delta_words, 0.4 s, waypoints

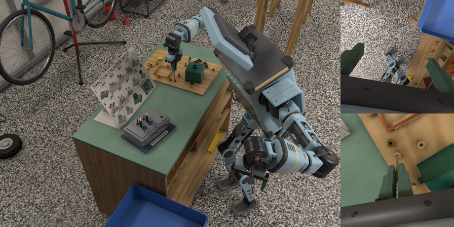R -21 1283 1694, 0 100 0, 65 0 76, 5. L 265 1142 755, 0 100 0, -91 0 41, 110. Base. Camera 1399, -3 70 71, 100 4 0

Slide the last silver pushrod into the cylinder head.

R left 12 up 26 near 29 tipaway 0 close 5 L right 0 B500500500
